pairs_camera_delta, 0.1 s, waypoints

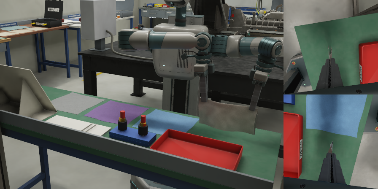R 281 19 1399, 9 95 29, 46 -30 84, 3. L 464 54 1311, -12 91 39, -46 30 -84, 2. Base. Camera 645, 1 -94 -34

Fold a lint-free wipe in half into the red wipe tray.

R: position x=+0 y=+0 z=+0 rotation rx=-0.1 ry=-0.6 rz=-0.6 grip=+1 | L: position x=+0 y=+0 z=+0 rotation rx=-0.2 ry=+0.0 rz=+0.0 grip=+1
